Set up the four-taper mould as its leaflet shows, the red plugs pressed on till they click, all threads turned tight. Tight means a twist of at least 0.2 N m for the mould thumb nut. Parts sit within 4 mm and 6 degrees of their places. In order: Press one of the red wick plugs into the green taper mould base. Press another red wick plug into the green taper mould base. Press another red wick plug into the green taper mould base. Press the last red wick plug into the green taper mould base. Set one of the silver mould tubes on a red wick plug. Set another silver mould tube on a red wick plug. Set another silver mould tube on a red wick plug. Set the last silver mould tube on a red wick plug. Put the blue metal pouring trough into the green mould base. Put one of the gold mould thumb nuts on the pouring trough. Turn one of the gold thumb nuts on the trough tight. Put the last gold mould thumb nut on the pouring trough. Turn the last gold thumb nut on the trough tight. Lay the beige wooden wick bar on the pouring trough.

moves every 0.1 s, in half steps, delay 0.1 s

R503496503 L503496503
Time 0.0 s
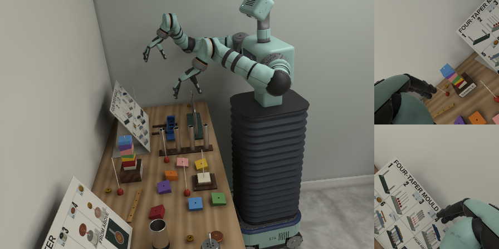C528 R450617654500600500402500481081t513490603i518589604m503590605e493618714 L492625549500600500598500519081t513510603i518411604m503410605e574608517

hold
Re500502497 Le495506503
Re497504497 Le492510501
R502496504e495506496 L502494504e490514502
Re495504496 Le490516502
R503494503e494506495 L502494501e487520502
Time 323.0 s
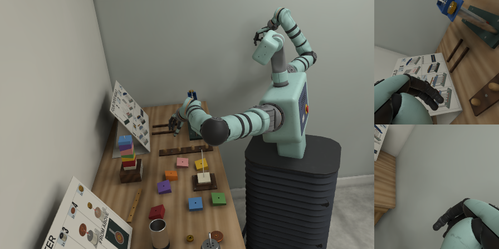C528 R596626711487599499422490562023t512515604i513564605m505536562e660645692 L469678563461592498540515410036t513486604i520438605m506439605e516629473

L449526403507460485500t501487498i499507499m500505499
L449528403508460488500t500498500i500500501m500499500
L449526403508460488500i500498500
L447526402508460488500m500497501
L447528402508462488500i500499500
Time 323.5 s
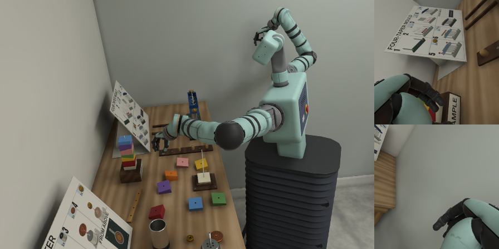C528 R596626711487599499422490562023t512515604i513564605m505536562e660645692 L455686536475597494573514433027t513480604i520441606m505440605e526629466

L449528403508462488500
L449526403506460487500
L449526403507460485500
L450528405508462488500
L452530409506464490500
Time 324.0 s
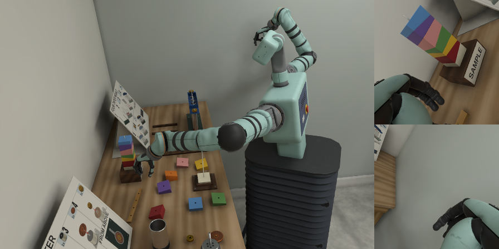C528 R596626711487599499422490562023t512515604i513564605m505536562e660645692 L441695509491599496593507465030t513482604i520440606m505439605e526630465

L455534417506466490500
L469540441504476493500e471514515
L484542470503486497500e474510515
L495524490
L500506500
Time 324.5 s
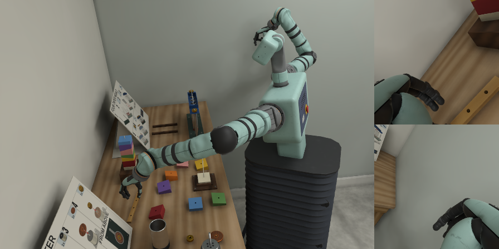C528 R595626711487599500422490562023t512515604i513564605m505536562e660645692 L431706491500600501600500491030t513482604i520440606m505439605e520634468

hold
L503496500
hold
hold
L500498503
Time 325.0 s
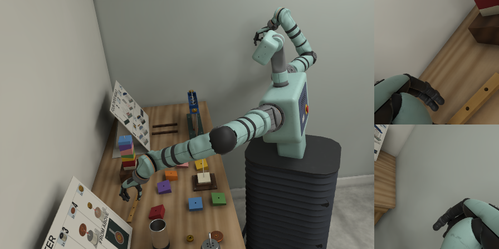C528 R596626711487599499422490562023t512515604i513564605m505536562e660645692 L431707491500600500600500491030t513482604i520440606m505439605e520634469

hold
L502496501
hold
hold
hold
L503514503498500499500
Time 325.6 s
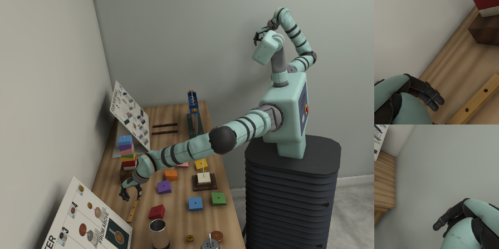C528 R596626711487599499422490562023t512515604i513564605m505536562e660645692 L431707491500600500600500491030t513482604i520440606m505439605e519634469

L503532505
L503536505
L503530503
L503516500
hold
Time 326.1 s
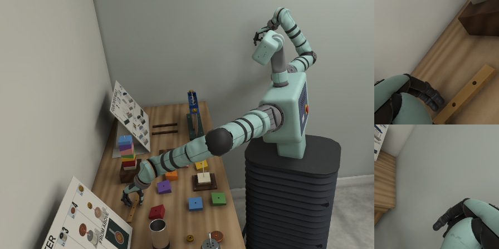C528 R595626711487599499422490562023t512515604i513564605m505536562e660645692 L431715492500600500600500491030t513482604i520440606m505439605e517636470

L503498500
hold
Lt500497500i500503500m500503500
Lt500495500i500506500m500505500
Lt500495500m500505500
Lt500495500i500506500m500505500
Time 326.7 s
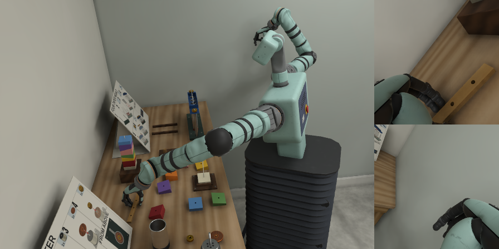C528 R596626711487599499422490562023t512515604i513564605m505536562e660645692 L432715492500600500600500491023t513479604i520443606m505443605e516637470

Lt500496500i500506500m500505500
Lt500496500i500506500m500505500
Lt500496500i500506500m500505500
Lt500501500i500501500m500506500
Lt500495499i499504499m500502499
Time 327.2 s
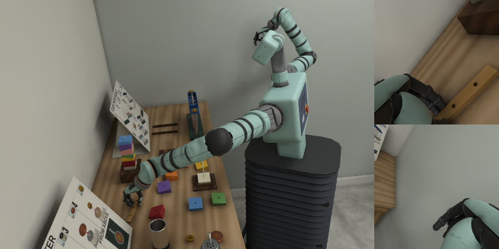C528 R596626711487599499422490562023t512515604i513564605m505536562e660645692 L432715492500600500600500491013t513475605i520450606m506449606e517637470

Lt501486496i499507497m499505497
Lt502478492i498510496m499507495
Lt502478492i498510496m499508496
Li498511496m500509496
hold
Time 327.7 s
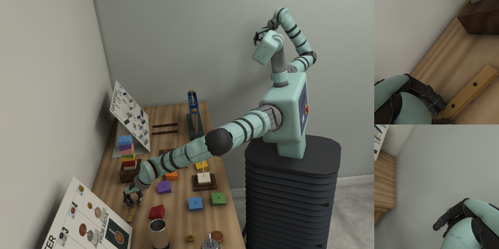C528 R596626711487599499422490562023t512515604i513564605m505536562e660645692 L432715492500600500600500491011t512474604i520451606m505450605e517637470

hold
L501470498
L501440498
L502422501
L502412501
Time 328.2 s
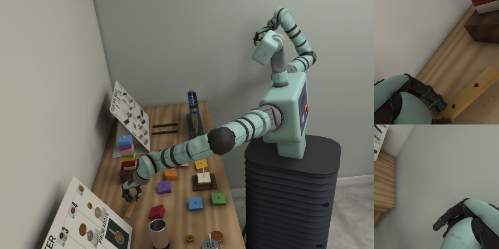C528 R595626711487599500422490562023t512515604i513564605m505536562e660645692 L431707492500600500600500491011t512474604i520451606m506450605e519635469

L503408500
L501408498
L500408500
L503408500
L505408504
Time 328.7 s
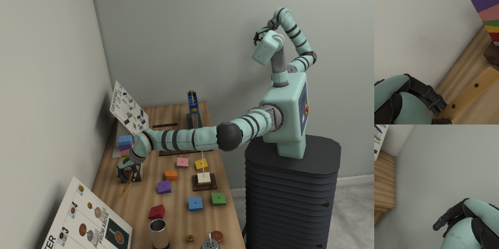C528 R596626711487599499422490562023t512515604i513564605m505536562e660645692 L431683492500600500600500491011t512474604i520451606m506450605e524630467

L507408511
L512410529500498500500t504479492
L521416549
L531436571500498500500
L540456592500496500500
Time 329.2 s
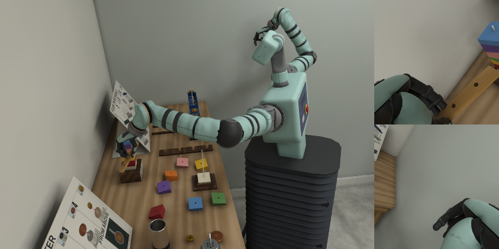C528 R596626711487599500422490562023t512515604i513564605m505536562e660645692 L435659500500600500600500492011t513473604i520451606m506450605e524628467

L543476603500496500500
L547490608500496500500
L547498611e468488528
L547498611501498498500
L547498611501496498500
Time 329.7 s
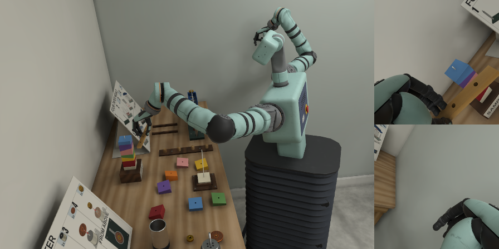C528 R596626711487599499422490562023t512515604i513564605m505536562e660645692 L446655530499600499600501495011t513473604i520451606m506450605e519626472

L547498611501496498500
L547496611501496498500
L548498610e454476572
L548498610500496500500
L548496610
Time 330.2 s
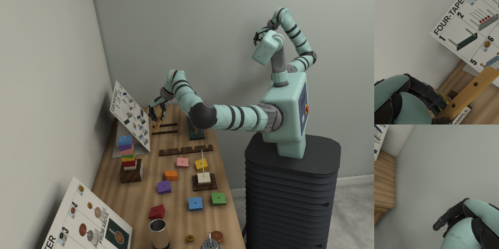C528 R596626711487599500422490562023t512515604i513564605m505536562e660645692 L459656561500600499600500499011t513473604i520451606m506450605e506621487

L548496610503498500500
L547498608503496500500
L547498608
L547498608500496500500
L547498608
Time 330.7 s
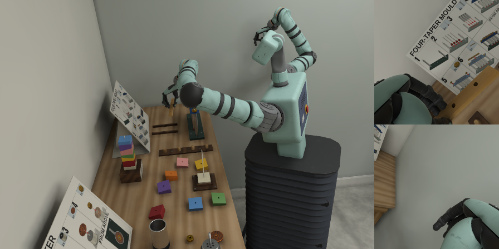C528 R596626711487599500422490562023t512515604i513564605m505536562e660645692 L471656592500600499600500503011t513473604i520451606m506450605e498613515

L547496608503496500500
L548496607
L546498606502498501500
L545498607502496501500
L545498607e540512613
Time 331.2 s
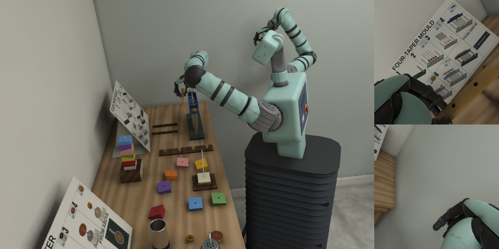C528 R596626711487599499422490562023t512515604i513564605m505536562e660645692 L483656623500600499600500507011t513473604i520451606m506450605e502607547

L545502602503498500500e542522605
L540512592503498500500e546528597
L528526563e531532571
L515538531
L503526508
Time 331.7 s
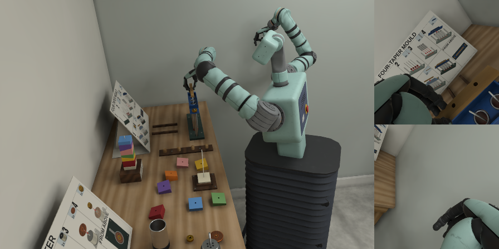C528 R596626711487599499422490562023t512515604i513564605m505536562e660645692 L493660647500600499600500509011t513473604i520451606m506450605e513613573

L500508497503500500500
hold
hold
L501496498
hold
